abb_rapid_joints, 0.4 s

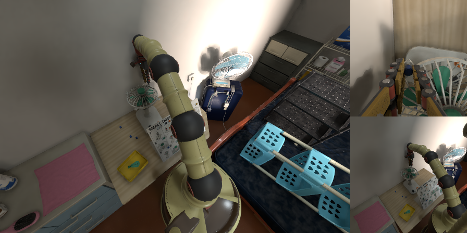R joints 16 46 10 51 0 73 73, 788 -214 299, 0 0 -100, -100 -2 0, 14. Torso joints 244. Base. Camera 38 142 966, 44 -37 -82, -64 -77 0
MoveAbsJ [15.9,46.4,9.5,50.6,0.1,72.9,73.1], vmax, fine, tool0;
g_MoveTo 13.6;
Set_torso [244.2];
Set_base [0.0,0.0,0.0];

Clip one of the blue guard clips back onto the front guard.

MoveAbsJ [15.8,46.5,9.7,50.8,0.1,72.4,73.1], vmax, fine, tool0;
g_MoveTo 0.0;
Set_base [0.1,0.0,0.0];
